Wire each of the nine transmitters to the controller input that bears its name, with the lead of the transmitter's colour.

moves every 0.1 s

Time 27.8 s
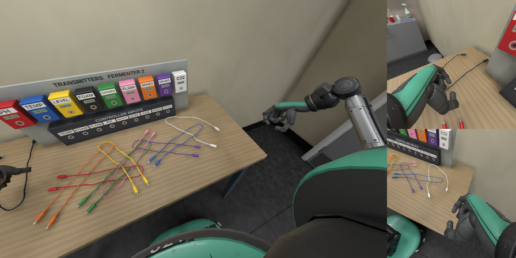C548 R581593336470589466454517587012t517528606i518566608m506543574r490540566l479539560e611577255 L349615297489586550597500522011t517472606i517434608m506457574r490460566l479461560e376540201 E482544

B491474415
B492474418
B492475420
B492476423
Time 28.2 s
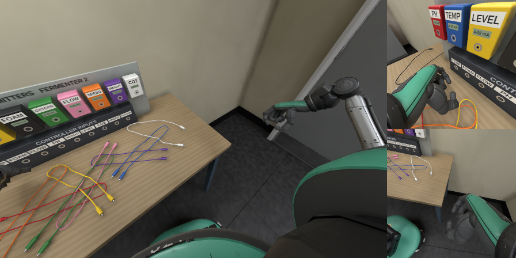C548 R581593336470589466454517587012t517528606i518566608m506543574r490540566l479539560e611577255 L349615297489586550597500522011t517472606i517434608m506457574r490460566l479461560e376540201 E482544

B492478428
B493480434
B495482440
B496484447
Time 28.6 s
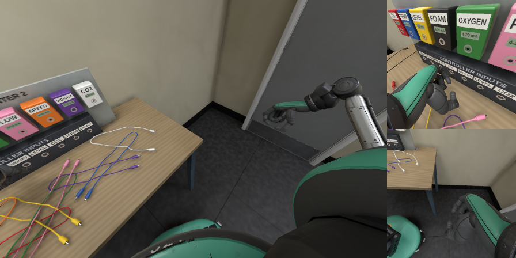C548 R581593336470589466454517587012t517528606i518566608m506543574r490540566l479539560e611577256 L349615297488586550597500522011t517472606i517434608m506457574r490460566l479461560e376540202 E482544

B496486456
B497488465
B498491474
B498495483
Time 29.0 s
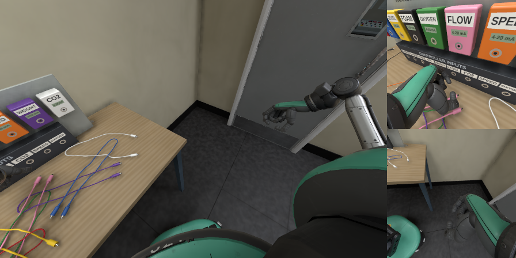C548 R581593336470589466454517587012t517528606i518566608m506543574r490540566l479539560e611577255 L349615297488586550597500522011t517472606i517434608m506457574r490460566l479461560e376540201 E482544

B499498492
hold
hold
hold
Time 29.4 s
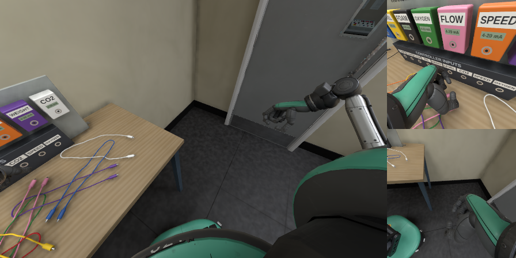C548 R581593336470589466454517587012t517528606i518566608m506543574r490540566l479539560e611577255 L349615297489586550597500522011t517472606i517434608m506457574r490460566l479461560e377540201 E482544

hold
hold
hold
hold
